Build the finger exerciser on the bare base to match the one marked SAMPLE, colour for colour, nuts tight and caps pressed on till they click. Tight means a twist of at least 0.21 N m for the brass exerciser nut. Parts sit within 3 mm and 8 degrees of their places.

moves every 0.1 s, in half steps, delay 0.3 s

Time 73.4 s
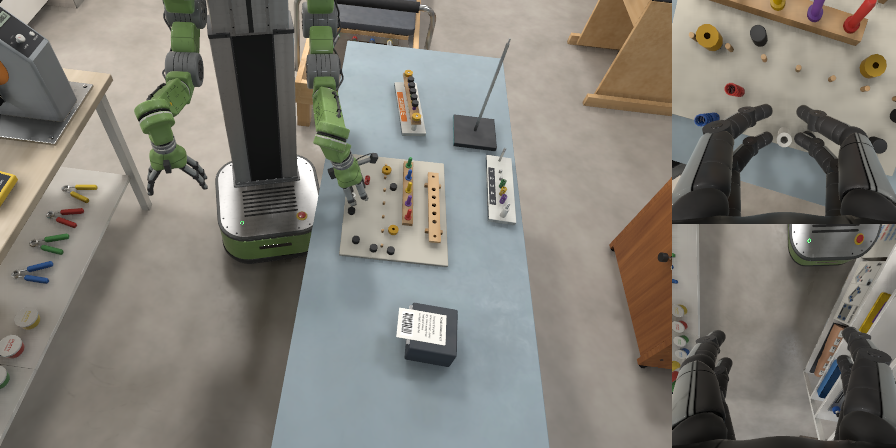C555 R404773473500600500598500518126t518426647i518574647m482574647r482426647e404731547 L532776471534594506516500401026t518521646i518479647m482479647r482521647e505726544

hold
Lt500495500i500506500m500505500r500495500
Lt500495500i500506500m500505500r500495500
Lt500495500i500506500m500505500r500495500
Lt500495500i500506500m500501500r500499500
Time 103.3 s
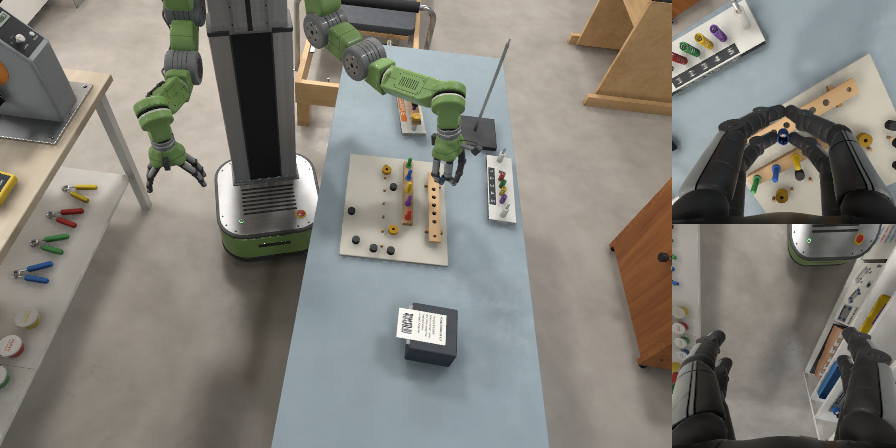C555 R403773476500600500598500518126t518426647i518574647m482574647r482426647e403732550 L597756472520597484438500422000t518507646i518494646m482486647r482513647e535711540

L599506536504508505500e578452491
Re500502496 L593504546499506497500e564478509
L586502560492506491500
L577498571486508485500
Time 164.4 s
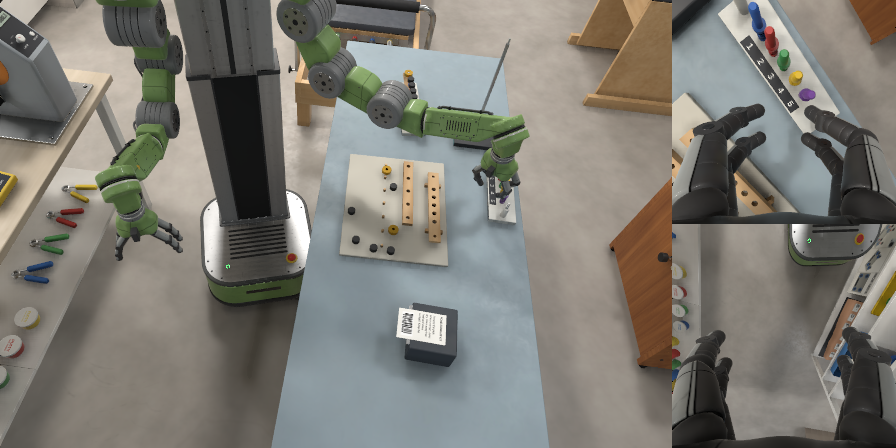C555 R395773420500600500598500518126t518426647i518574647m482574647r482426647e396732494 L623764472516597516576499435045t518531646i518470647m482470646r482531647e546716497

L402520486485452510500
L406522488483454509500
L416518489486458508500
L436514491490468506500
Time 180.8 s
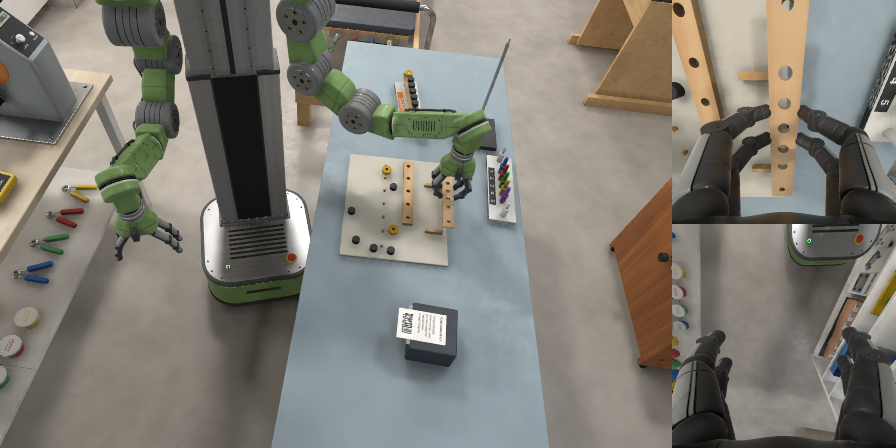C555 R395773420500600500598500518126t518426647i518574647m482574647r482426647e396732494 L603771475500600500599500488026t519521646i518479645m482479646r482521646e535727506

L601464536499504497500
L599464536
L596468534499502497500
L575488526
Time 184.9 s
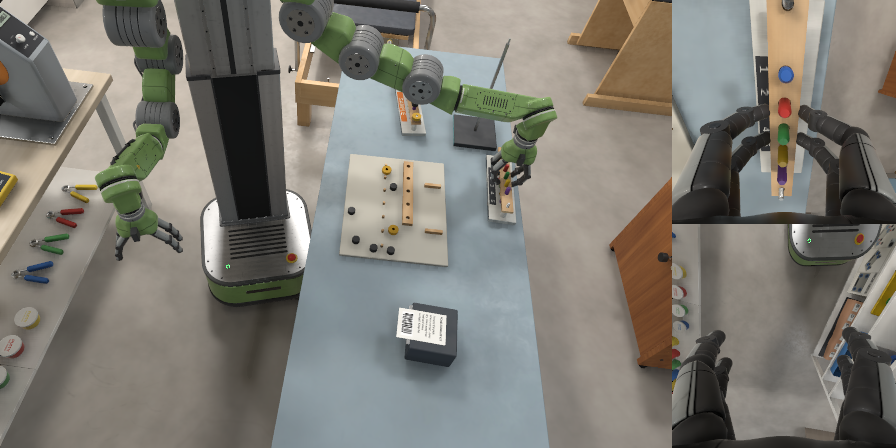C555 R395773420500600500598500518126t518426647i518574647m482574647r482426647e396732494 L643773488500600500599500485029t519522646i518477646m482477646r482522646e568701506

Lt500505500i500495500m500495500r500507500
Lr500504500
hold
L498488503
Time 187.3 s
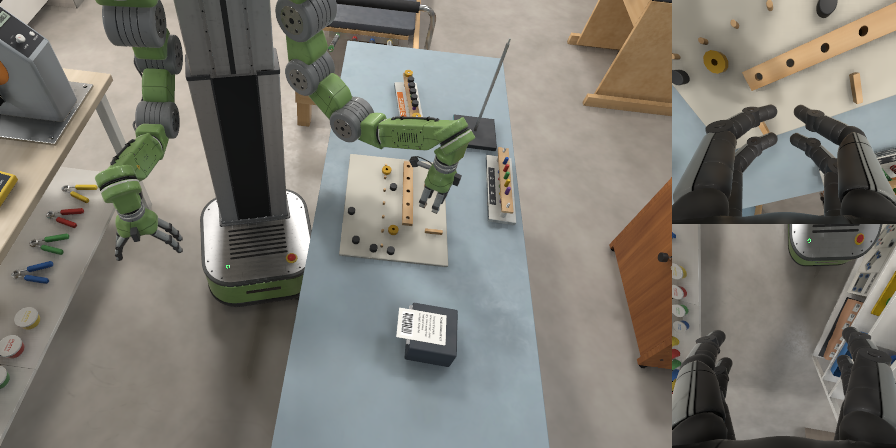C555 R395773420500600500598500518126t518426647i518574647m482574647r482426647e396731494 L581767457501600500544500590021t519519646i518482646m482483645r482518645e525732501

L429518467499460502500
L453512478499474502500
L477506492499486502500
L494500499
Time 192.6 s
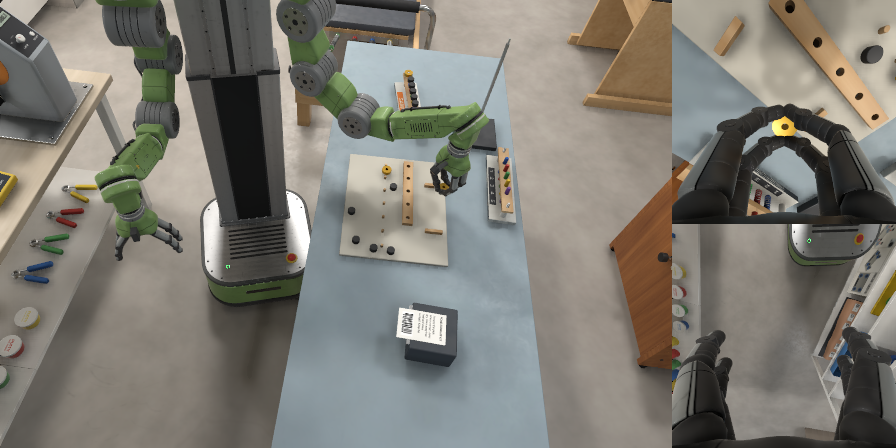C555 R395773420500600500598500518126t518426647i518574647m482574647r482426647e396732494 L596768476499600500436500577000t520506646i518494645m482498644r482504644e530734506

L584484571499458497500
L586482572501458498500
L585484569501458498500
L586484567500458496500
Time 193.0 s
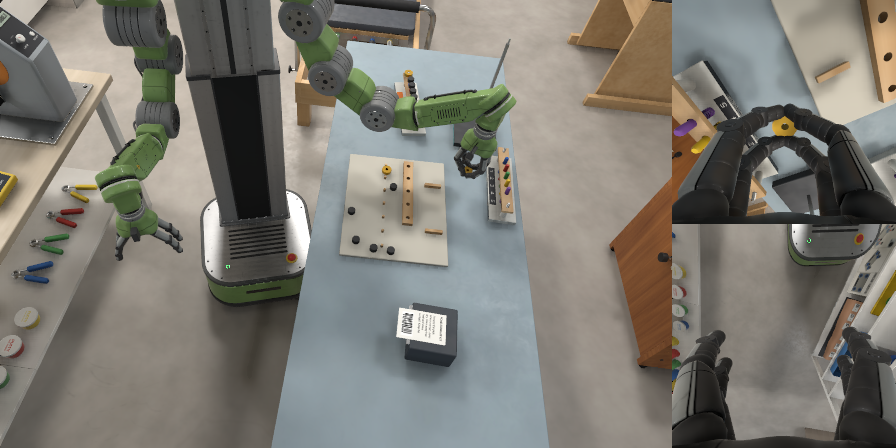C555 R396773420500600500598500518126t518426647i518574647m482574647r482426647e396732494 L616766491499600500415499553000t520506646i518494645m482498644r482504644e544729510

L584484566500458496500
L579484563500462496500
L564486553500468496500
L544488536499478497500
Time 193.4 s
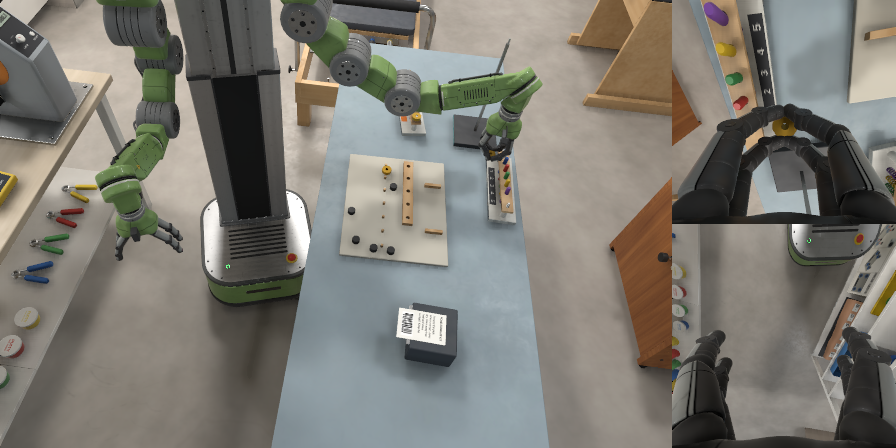C555 R396772420500600500598500518126t518426647i518574647m482574647r482426647e396732494 L637763507499600500402499520000t520506646i518494645m482498644r482504644e563716517

L522492517499488497500
L507494504
hold
hold
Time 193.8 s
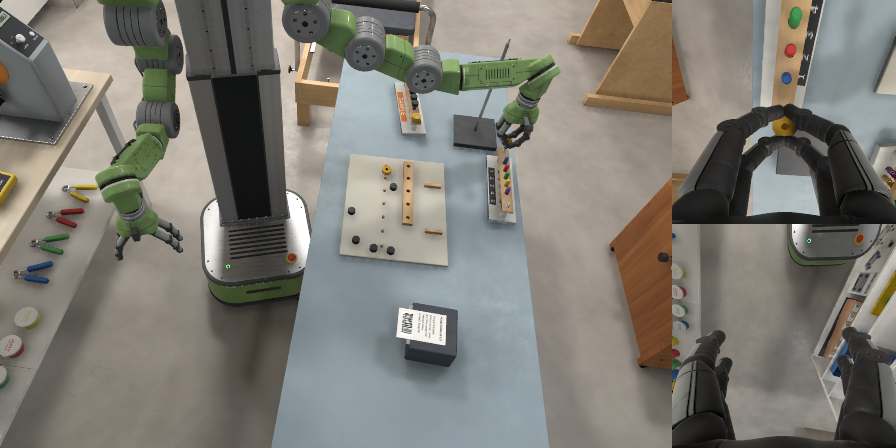C555 R396772420500600500598500518126t518426647i518574647m482574647r482426647e396732494 L647761516499600500400499503000t520506646i518494645m482498644r482504644e570704520

hold
hold
hold
hold
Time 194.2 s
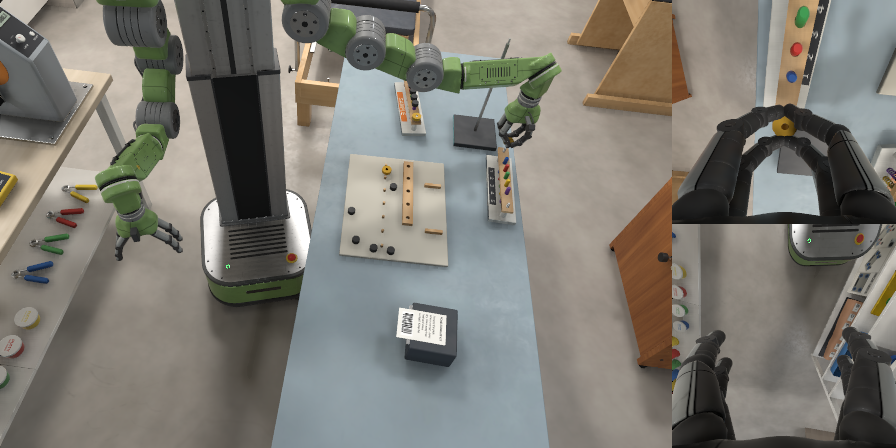C555 R395773420500600500598500518126t518426647i518574647m482574647r482426647e396732494 L648761516500600500400500503000t520506646i518494645m482498644r482504644e571702520

hold
L496496500
hold
L495498502
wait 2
L497512498
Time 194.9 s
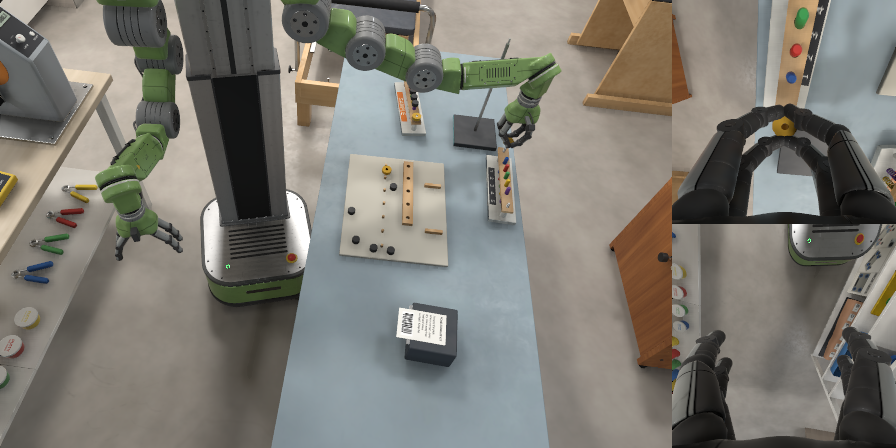C555 R395773420500600500598500518126t518426647i518574647m482574647r482426647e396732494 L648761515500600500400500503000t520506646i518494645m482498644r482504644e570703520

L495528497
L495530497
L497522501
L496514502
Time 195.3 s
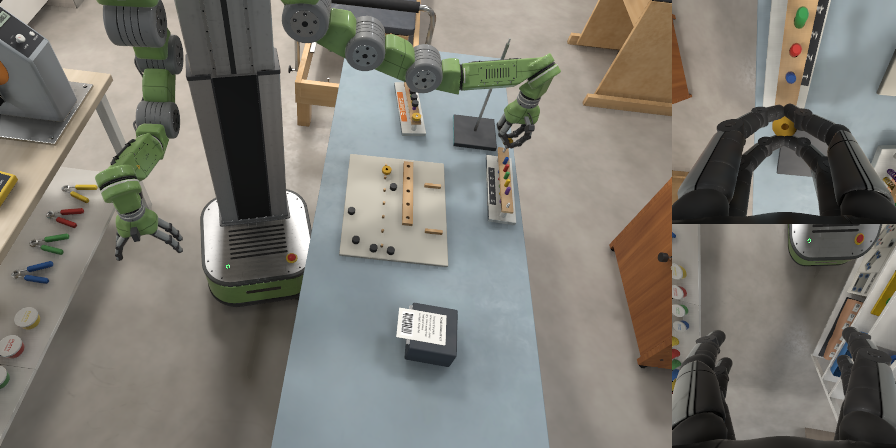C555 R395772420500600500598500518126t518426647i518574647m482574647r482426647e396732494 L647762515500600500400500503000t520506646i518494645m482498644r482504644e570703520

hold
L496500500500500500500
hold
L494498499500508500500
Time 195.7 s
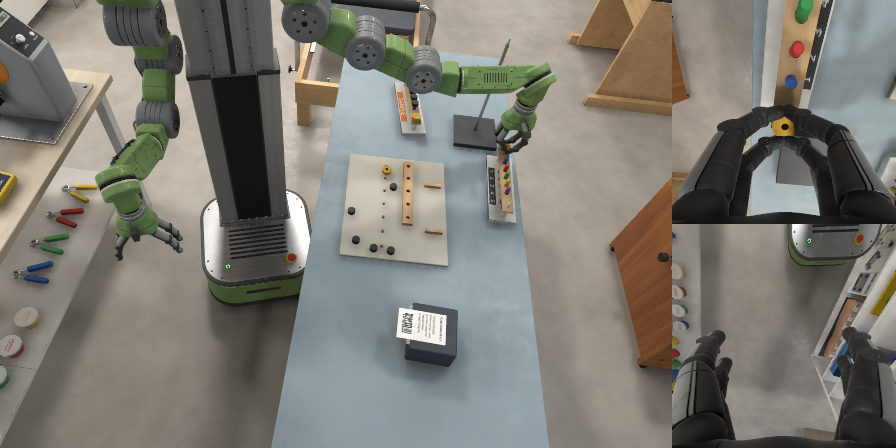C555 R395773420500600500598500518126t518426647i518574647m482574647r482426647e396732494 L647768515500600500400500503000t520505645i518494645m482498644r482504644e570704520

L496498500500546500500
L496498500500588500500
L496498500500608500500
L494498499500610500500
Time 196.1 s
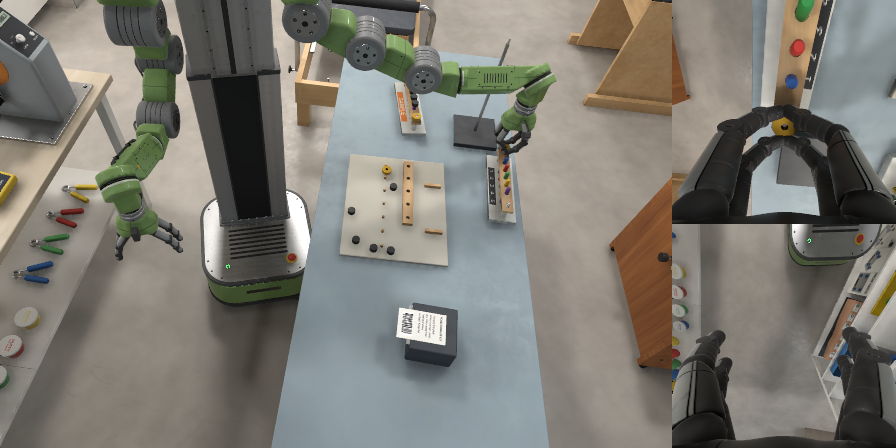C555 R396772420500600500598500518126t518426647i518574647m482574647r482426647e396732494 L647768515500600500400500505000t520504645i518494645m482497644r482504644e570704520

L494498499501612498500
L494498499501612498500
L496498500500612500500
L495498502502612501500
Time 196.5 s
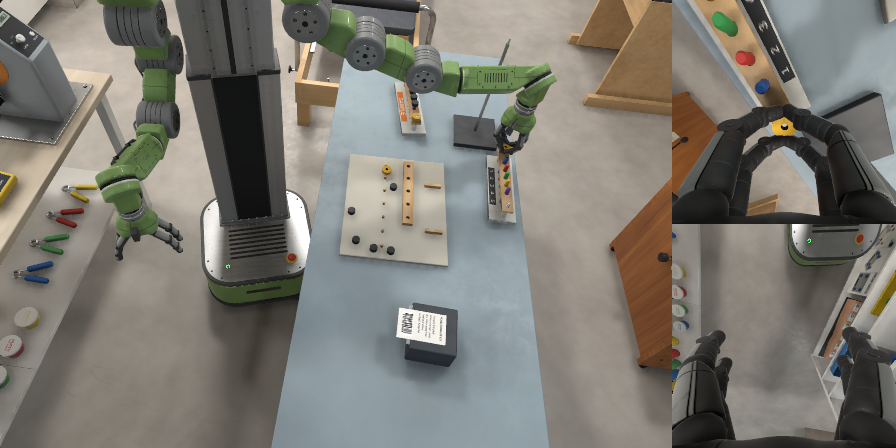C555 R396772420500600500598500518126t518426647i518574647m482574647r482426647e396732494 L647768515500600499435500576000t520504645i518494645m482498644r482504644e570704520

L495498502500612500500
L495498502500612500500
L495498502500612500500
L495498502501612498500
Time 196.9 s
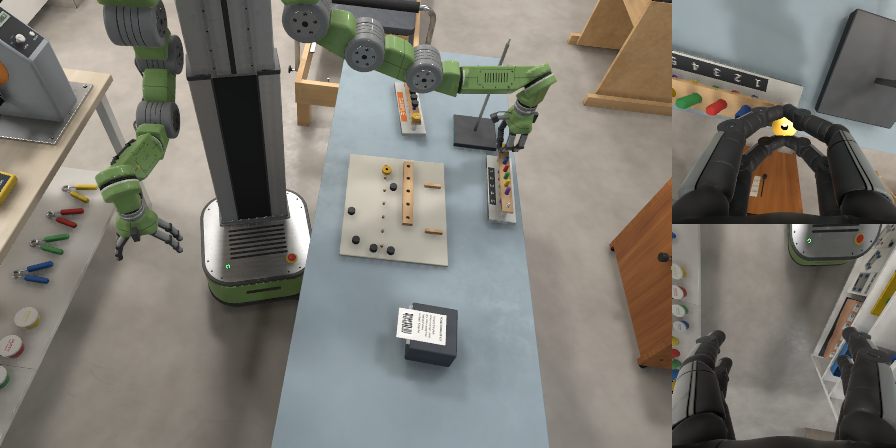C555 R395773420500600500598500518126t518426647i518574647m482574647r482426647e396732494 L647768515500600500513500599000t520504645i518494645m482498644r482504644e570703520

L496498502498612499500
L496498502498612499500
L496498502500612500500e498502499
L497498501500612500500
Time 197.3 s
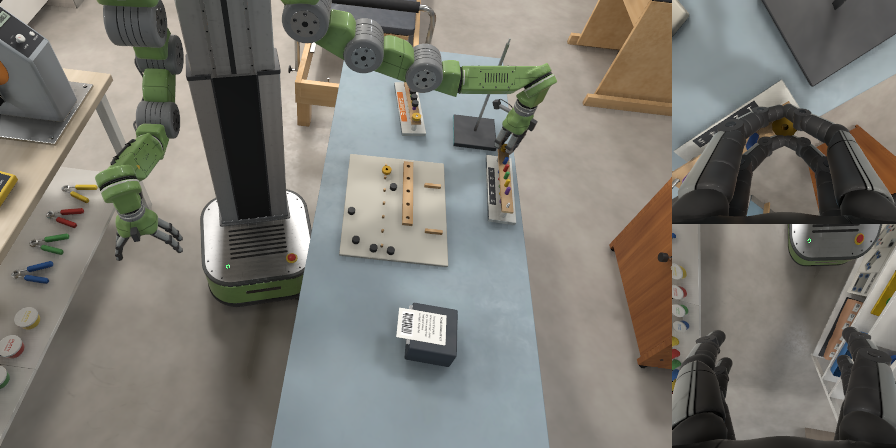C555 R395773420500600500598500518126t518426647i518574647m482574647r482426647e396732494 L647768515500600500582500558000t520504645i518494645m482498644r482504644e570702520

L497498501500610500500
L497498501498610499500
L499498502498610499500
L499498502498610499500
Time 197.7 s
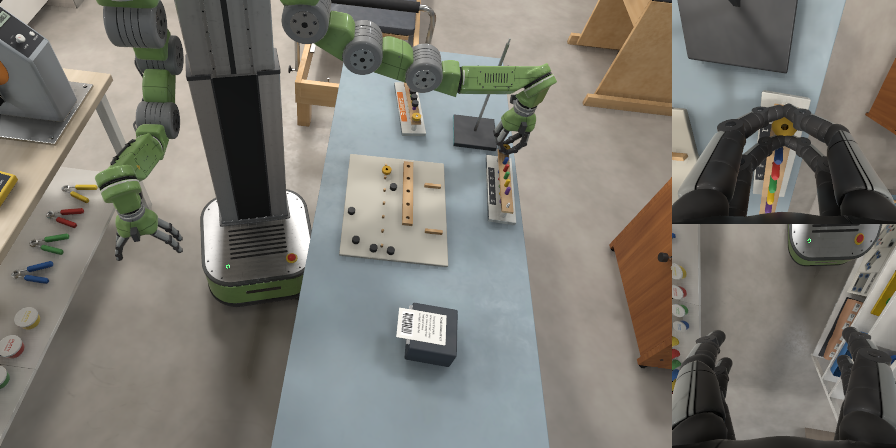C555 R395773420500600500598500518126t518426647i518574647m482574647r482426647e396732494 L647768515499600500599501488000t520504645i518494645m482498644r482504644e570702520

L497498501500612500500
L497498501500612500500e500496500
L498498499500612500500
L498498499500610500500
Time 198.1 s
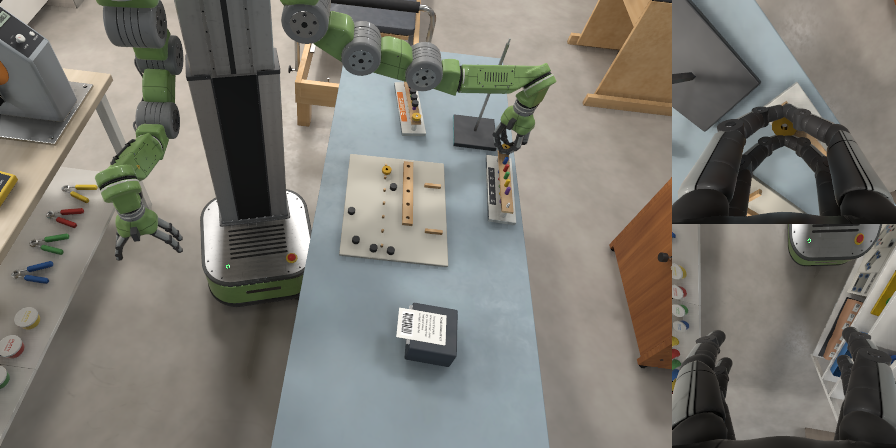C555 R395773420500600500598500518126t518426647i518574647m482574647r482426647e396732494 L647768515500600500551500414000t520504645i518494645m482498644r482504644e570701520

L498498499499612502500e501492498
L498498499499604502500
L498498499499564502500
L497498498500524500500
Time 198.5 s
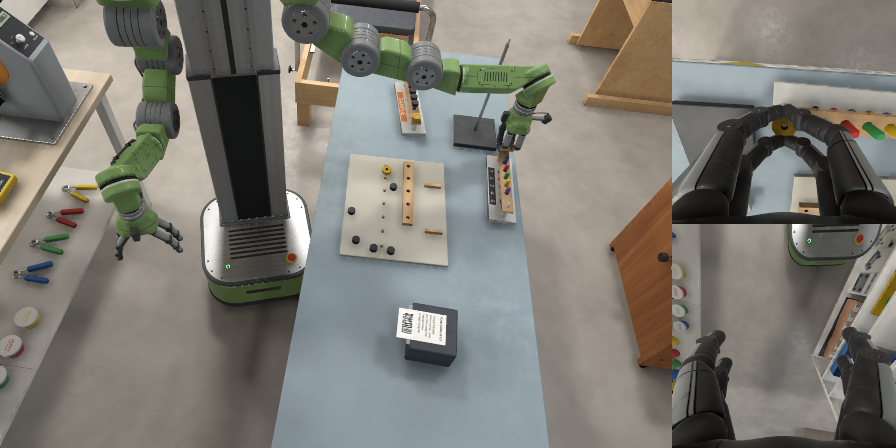C555 R395772420500600500598500518126t518426647i518574647m482574647r482426647e396732494 L647768515500600501471501404000t520504645i518494645m482498644r482504644e570700520

hold
hold
L497496498i500517492m500513493
Lt499496497i500511495m500507496r500492496
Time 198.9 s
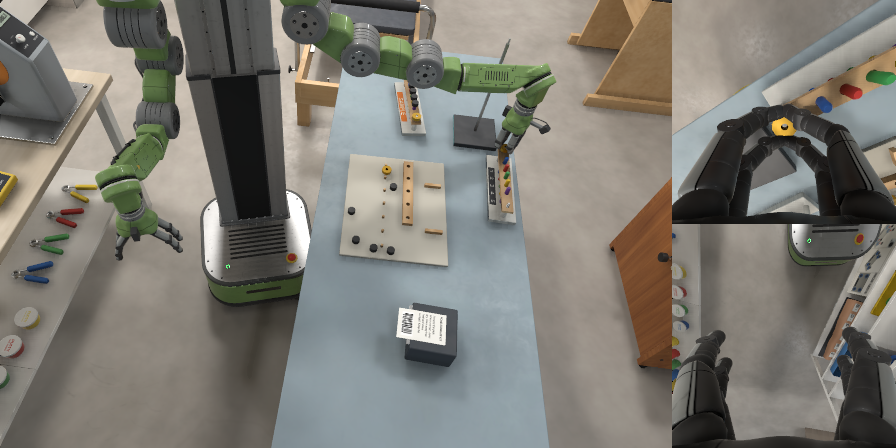C555 R395772420500600500598500518126t518426647i518574647m482574647r482426647e396732494 L647768515500600501436501423000t520504645i518494645m482498644r482504644e570700520

L497494498t499506500i500498499m500495500r500504500
L497492498500492500500t499512501i500490501m500486502r500512502
L497490498500454500500t499513502i500489501m500485502r500514502
L497490498500412500500t499512502i500489502m500485503r500514503
L496494502500392500500t499504501i500492502m500490502
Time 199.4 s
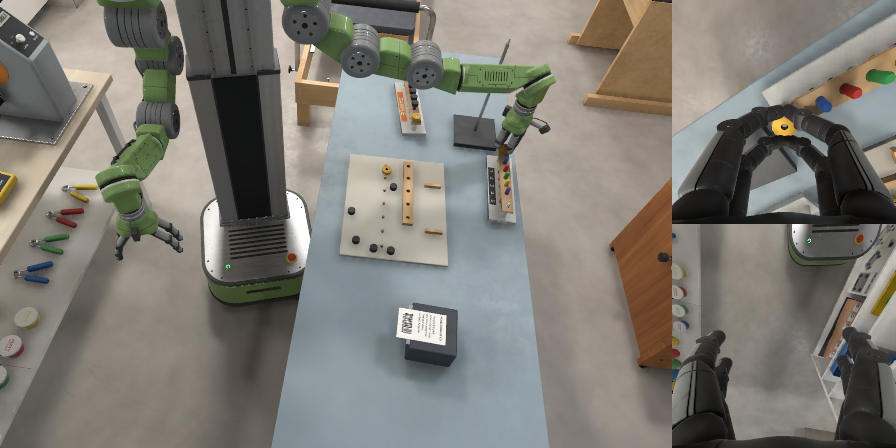C555 R396772420500600500598500518126t518426647i518574647m482574647r482426647e396732494 L647768515500600501436501423000t520507645i518492645m482495644r482505644e570700520

L496498502498390499500i500498500m500498500r500502500
L498498503498390499500t500498500i500501500m500502500r500499500
L496498502500390500500
L497496501500390500500r500498500
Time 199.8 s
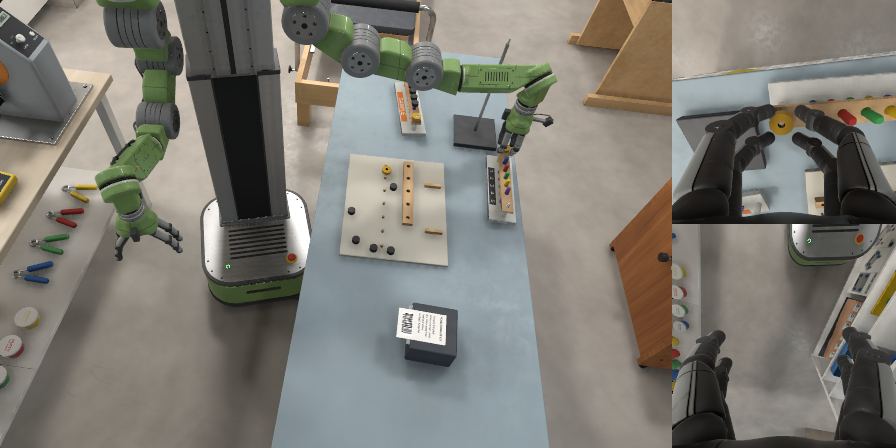C555 R395773420500600500598500518126t518426647i518574647m482574647r482426647e396732494 L647767514500600501494500400023t518519647i518480647m482479647r482520647e570702520

L497498501500390500500
L497498501500390500500
L497496501500390500500
L496498502500390500500
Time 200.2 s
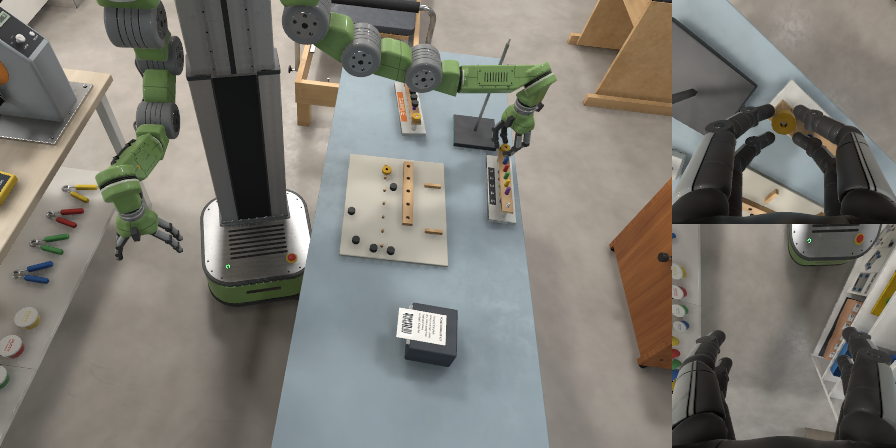C555 R395772420500600500598500518126t518426647i518574647m482574647r482426647e396732494 L647767515500600500561500421020t518517647i518482647m482482647r482518647e570703520

L496498502500390500500
L496498502500390500500
L497496501500390500500
L497496501500392500500
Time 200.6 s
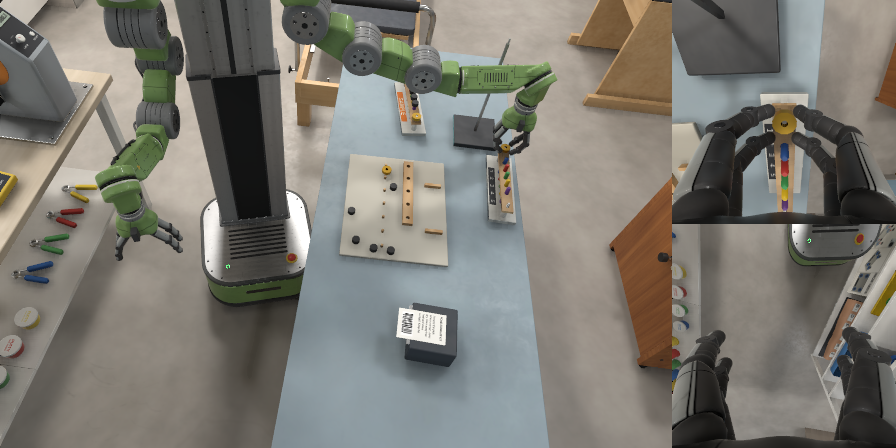C555 R395773420500600500598500518126t518426647i518574647m482574647r482426647e396732494 L647767515500600500600500492019t519517647i518482647m482482647r482517647e570704520

L497498501500392500500
L497498501500390500500
L497498501500390500500
L497498501500390500500
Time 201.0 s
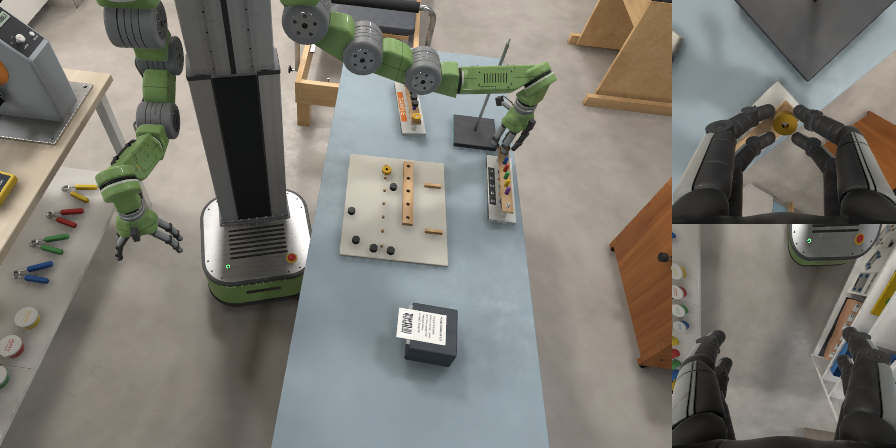C555 R395773420500600500598500518126t518426647i518574647m482574647r482426647e396732494 L647767515500600500567500574019t519517647i518482647m482482647r482517647e570705520

L496498502500390500500
L496496502500390500500
L497496501498390499500
L497498501498388499500
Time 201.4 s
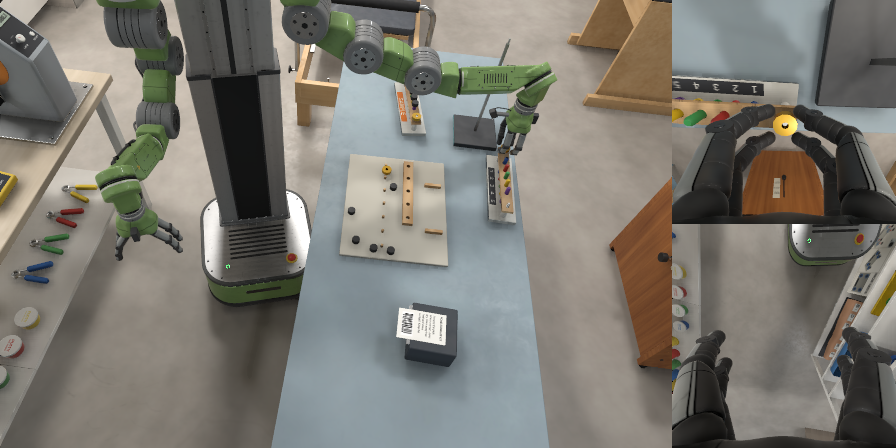C555 R395773420500600500598500518126t518426647i518574647m482574647r482426647e396732494 L647767515500600500502500600019t519517647i518482647m482482647r482517647e570705520

L496500502500388500500
L498498503500390500500
L497496501500392500500t500497500i500503500m500503500r500497500
L497500501500390500500t500495500i500505500m500506500r500494500
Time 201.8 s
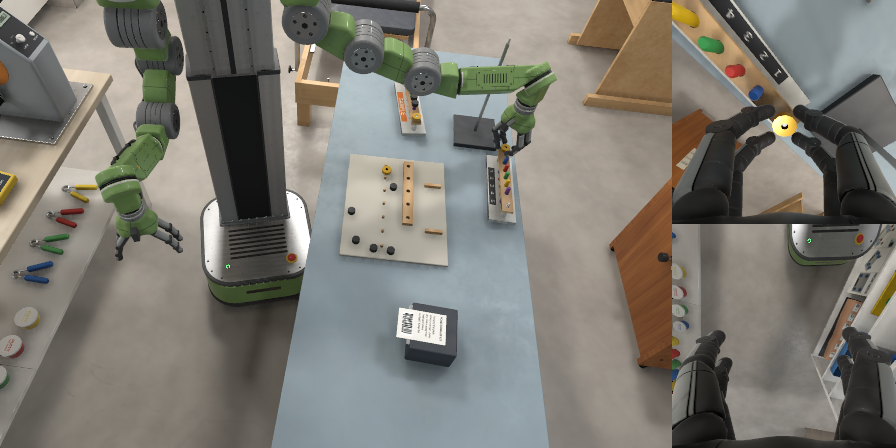C555 R395773420500600500598500518126t518426647i518574647m482574647r482426647e396732494 L647767515500600500421500561019t519517647i518482647m482482647r482517647e570705520

L497502501500398500500t500495500i500505500
L496504502500436500500t500495500i500505500m500506500r500494500
L497502501501484498500t500495500i500505500m500506500r500494500
L497500501501542498500t500495500i500502500m500501500r500497500
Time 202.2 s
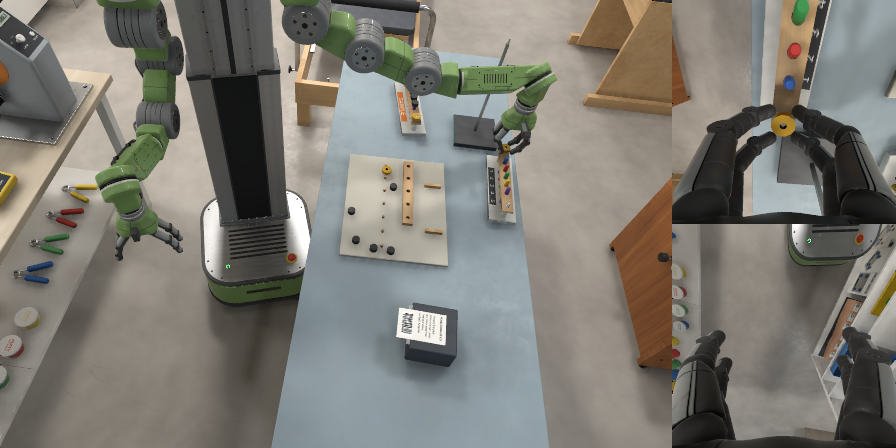C555 R395773420500600500598500518126t518426647i518574647m482574647r482426647e396732494 L647767515500600500401500485013t519514647i518485647m482485647r482514647e570705520

L497500501500586500500t500495500i500500499m500500499r500500499
L497500501500608500500t500499499i500503499m500504498r500496498
L497498501500612500500t500495497i500510496m500511496r500488495
L497498501500612500500t500491495i500518493m500517493r500481492
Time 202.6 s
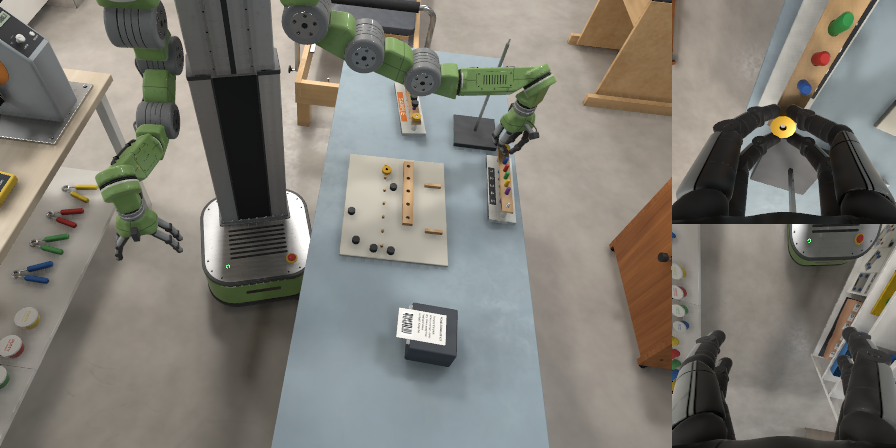C555 R395772420500600500598500518126t518426647i518574647m482574647r482426647e396732494 L647768515500600501402500479004t519509647i518488647m482489647r482511648e570705520

L497498501499610502500t500488494i500520490m500520490r500479490
L496496500500610500500i500518491
L496496500500612500500m500518491
L496496500500612500500
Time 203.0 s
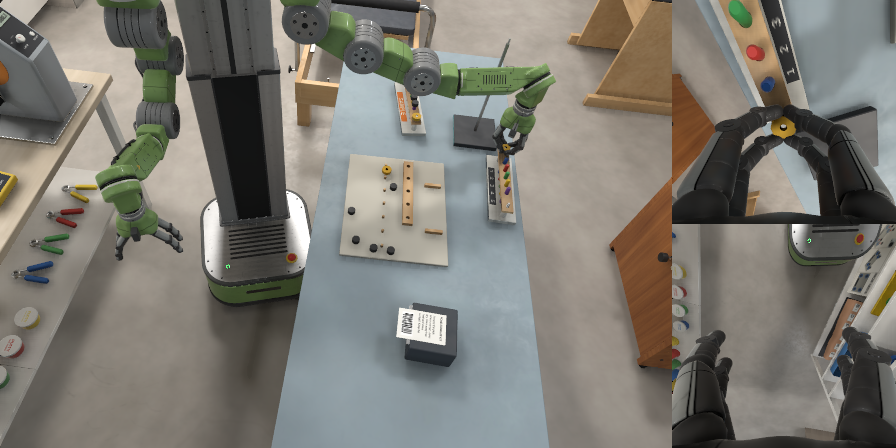C555 R396772420500600500598500518126t518426647i518574647m482574647r482426647e396732494 L647768515500600500418500557000t519506645i518492646m482493646r482507646e570705520

L496496500500610500500
L496496500500610500500
L496496500500610500500e501498498
L496496500500610500500
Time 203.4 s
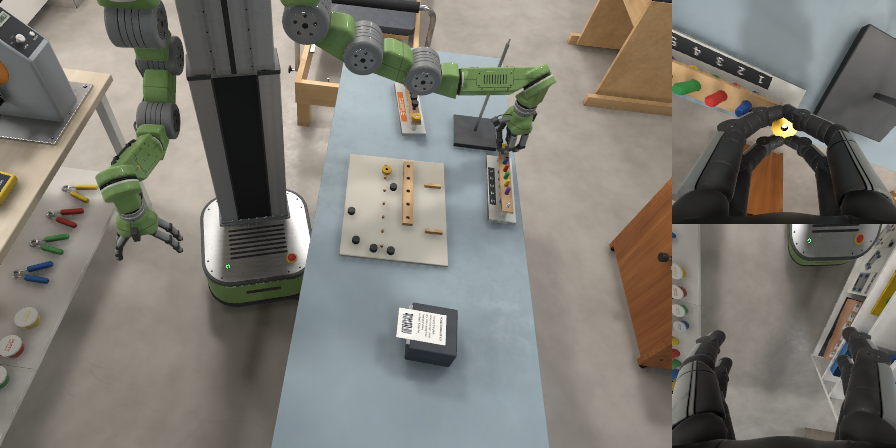C555 R396772420500600500598500518126t518426647i518574647m482574647r482426647e396732494 L647768515500600500487500599000t520503644i518494645m482496645r482506646e570705520

L496496500500612500500
Re500498500 L497496501500612500500e503498499
L497494501500612500500
L497494501500610500500
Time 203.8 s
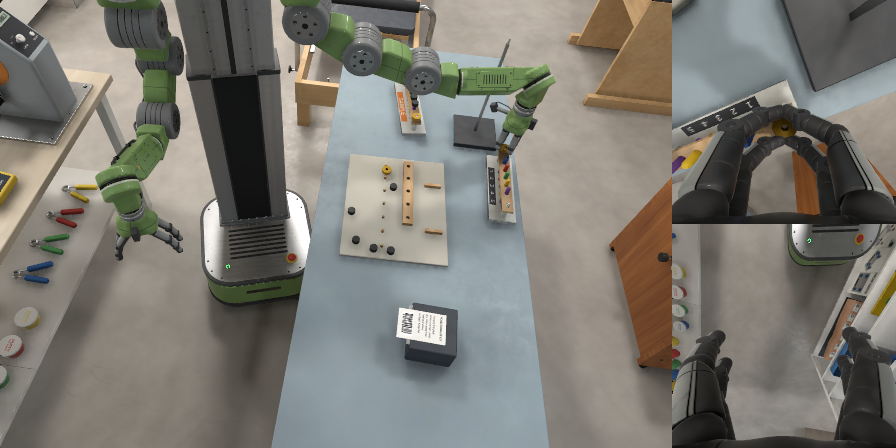C555 R395773420500600500598500518126t518426647i518574647m482574647r482426647e396732494 L647769515500600500563500577000t520503644i518494645m482496645r482506646e570705520

L497496501500612500500
L497496501500612500500
L496494500500610500500
L496494500500612500500
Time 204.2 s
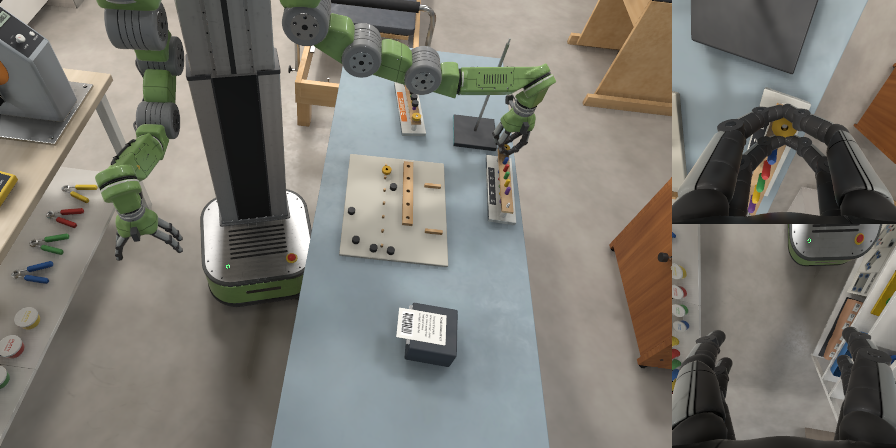C555 R395772420500600500598500518126t518426647i518574647m482574647r482426647e396732494 L647769515500600500600500506000t520503644i518494645m482497645r482506646e570704520

L498496499500612500500
L497494498498610499500
L496494500498610499500
L496496500500610500500
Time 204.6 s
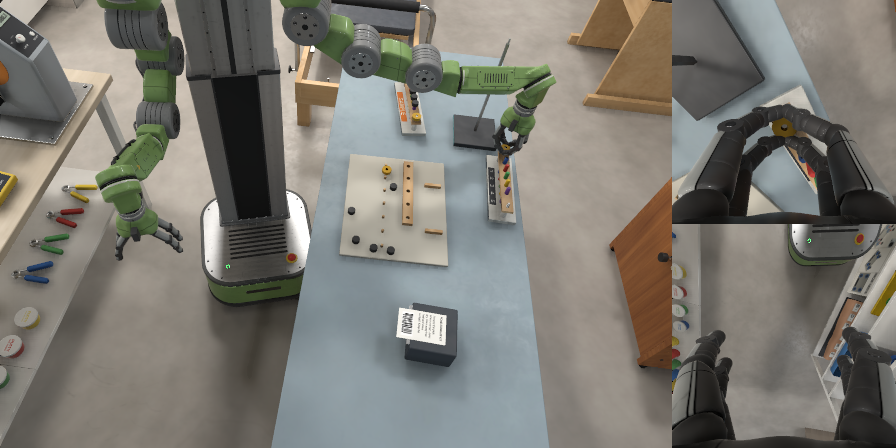C555 R396772420500600500598500518126t518426647i518574647m482574647r482426647e396732494 L647769515499600500564501423000t520503644i518494645m482497645r482506645e570702520

L496494500500612500500
L496494500500612500500
L496494500498604499500
L496494500498566499500
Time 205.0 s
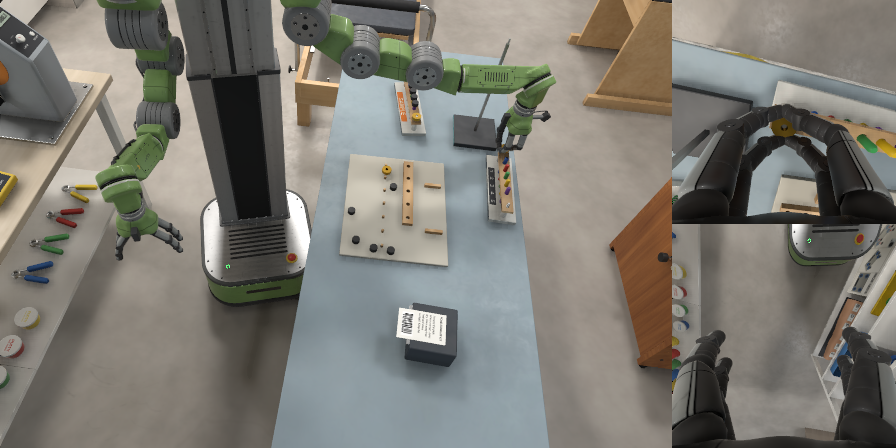C555 R396772420500600500598500518126t518426647i518574647m482574647r482426647e396732494 L647769515500600501487501401000t520503644i518494645m482497645r482505645e570700520

hold
hold
L497494498500500500500
hold
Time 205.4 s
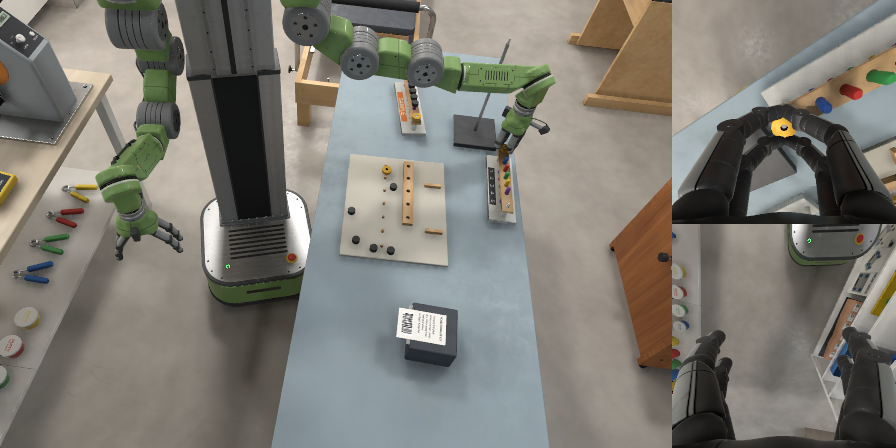C555 R396772420500600500598500518126t518426647i518574647m482574647r482426647e396732494 L647769515500600500433500426000t520502644i518494645m482497645r482505645e570698520

hold
hold
L496492500t499497498i500510495m500509495r500489494
Lt499507501i500498499m500496500r500502499
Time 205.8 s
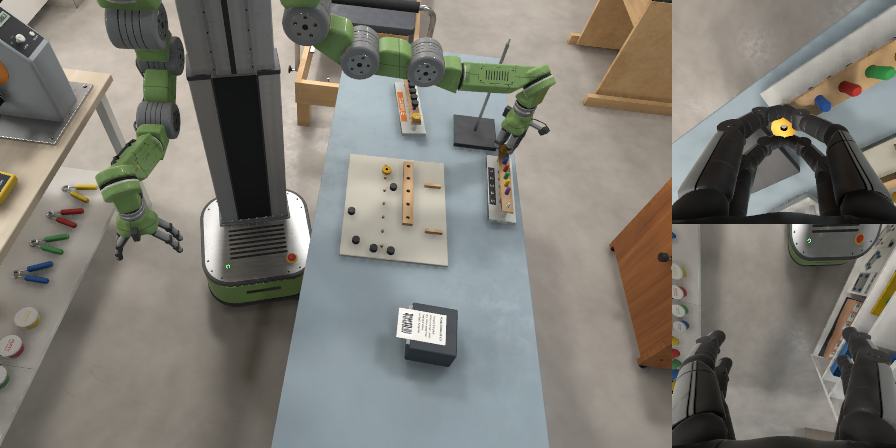C555 R396772420500600500598500518126t518426647i518574647m482574647r482426647e396732494 L647769515500600500432500427000t520502644i518494645m482497645r482505645e570698520

L496490500500490500500t499514502i500490501m500487501r500511501
L496488500500452500500t499515502i500489501m500487501r500512501
L497488501501412498500t499513502i500489502m500487502r500513502
L496494502500394500500t499504501i500492501m500492501r500506501
L496498502498390499500i500498500m500498500r500501500
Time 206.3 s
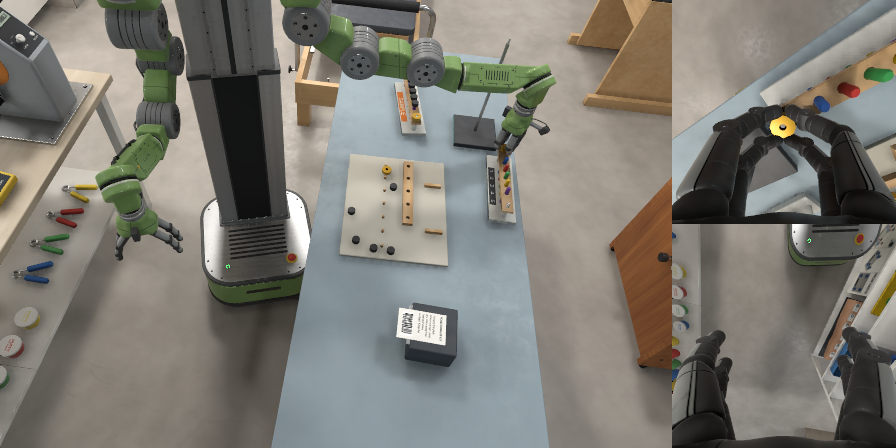C555 R395773420500600500598500518126t518426647i518574647m482574647r482426647e396732494 L647768514500600500444500417012t519514646i518486646m482487646r482513646e570698520

L501498503500390500500t500498500i500501500m500501500
L497500501500388500500m500502500
L497496501500390500500i500502500m500502500
L495498502500390500500
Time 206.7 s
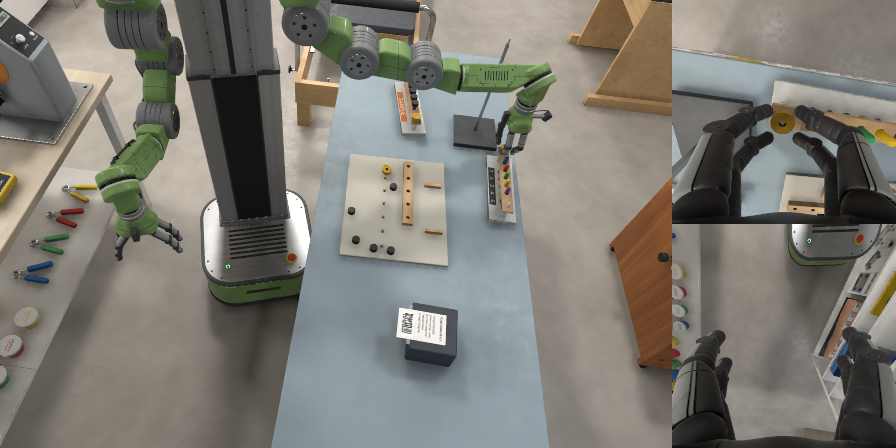C555 R395773420500600500598500518126t518426647i518574647m482574647r482426647e396732494 L647767515500600500511500401023t518519647i518480647m482480647r482518647e570700520

L496496502500390500500
L496498502500390500500
L499498502500388500500
L497498501500388500500
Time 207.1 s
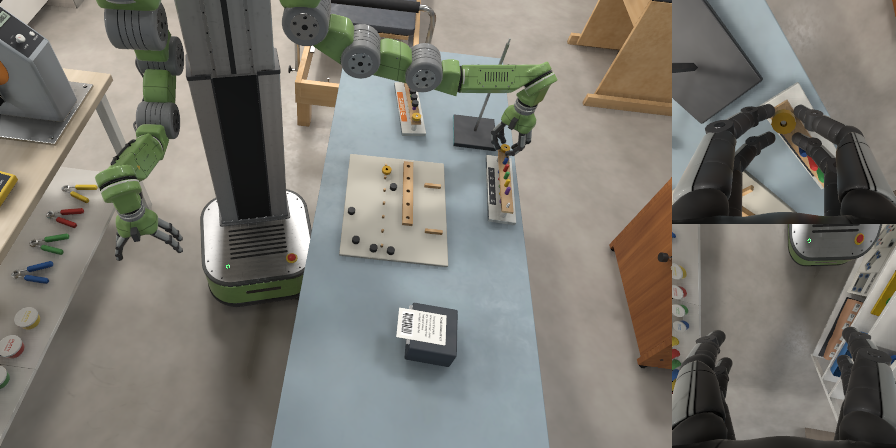C555 R395773420500600500598500518126t518426647i518574647m482574647r482426647e396732494 L647767515499600500580500440020t518518647i518482647m482482647r482518646e570702520

L497498501500390500500
L497498501500390500500
L496496502500390500500
L496496502500390500500
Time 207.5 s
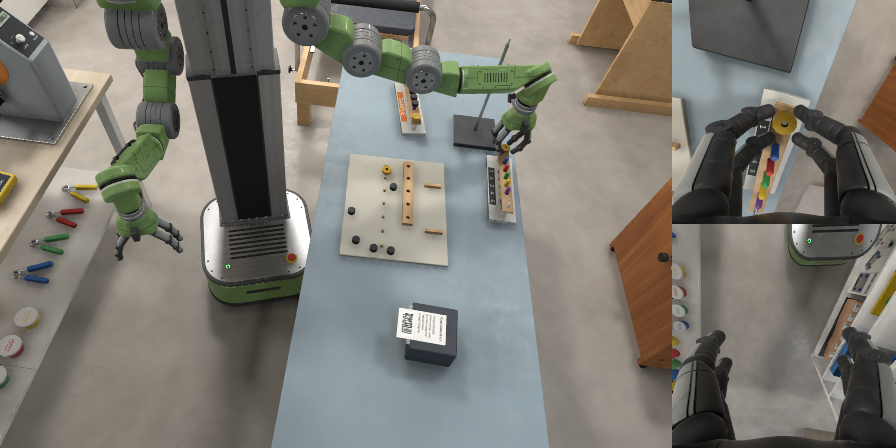C555 R395773420500600500598500518126t518426647i518574647m482574647r482426647e396732494 L647767515500600500596500529020t518518647i518482647m482482647r482518646e570704520

L497498501500388500500
L497498501500388500500
L497498501500390500500
L497496501500390500500
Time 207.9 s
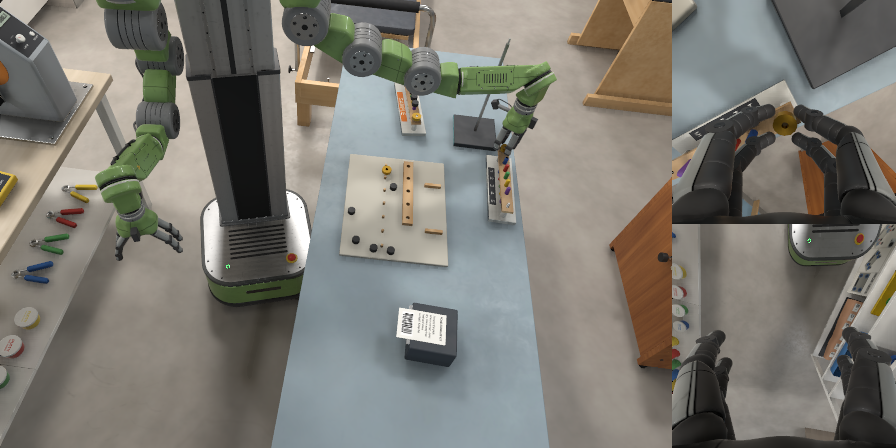C555 R395773420500600500598500518126t518426647i518574647m482574647r482426647e396732494 L647767515500600500544500590020t518518647i518482647m482482647r482518646e570705520

L496498502500390500500
L496498502500390500500
L497498501500390500500
L497498501500390500500
